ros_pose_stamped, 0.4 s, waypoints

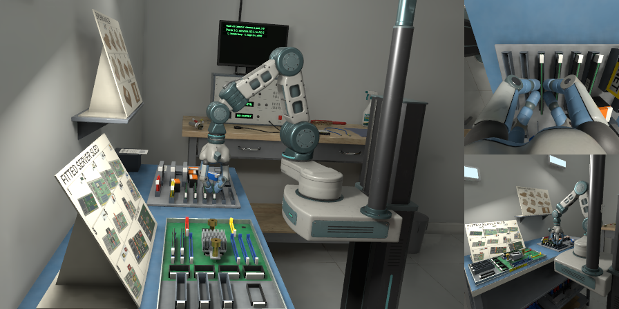R 400 -116 47, 0 0 -100, 70 -71 0, 15, tips 0 -16 158, 17 0 158, 0 17 157, -17 0 158. Base. Camera 513 1277 486, -12 -97 -22, -99 11 7
pose: {position: {x: 0.3995, y: -0.1165, z: 0.0469}, orientation: {x: 0.926, y: 0.378, z: -0.001, w: 0.001}}
gripper: {position: 0.0148}
thumb: {thumb_x: 0.0000, thumb_y: -0.0164, thumb_z: 0.1575}
index: {index_x: 0.0168, index_y: 0.0000, index_z: 0.1575}
middle: {middle_x: 0.0000, middle_y: 0.0174, middle_z: 0.1572}
ring: {ring_x: -0.0166, ring_y: 0.0000, ring_z: 0.1576}
base: {forward: 0.0000, left: 0.0000, turn_left: 0.000}

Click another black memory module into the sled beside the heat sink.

pose: {position: {x: 0.3995, y: -0.1165, z: 0.0468}, orientation: {x: 0.926, y: 0.378, z: -0.001, w: 0.001}}
gripper: {position: 0.0000}
thumb: {thumb_x: 0.0000, thumb_y: -0.0020, thumb_z: 0.1504}
index: {index_x: -0.0042, index_y: 0.0000, index_z: 0.1465}
middle: {middle_x: 0.0000, middle_y: -0.0028, middle_z: 0.1471}
ring: {ring_x: 0.0041, ring_y: 0.0000, ring_z: 0.1466}
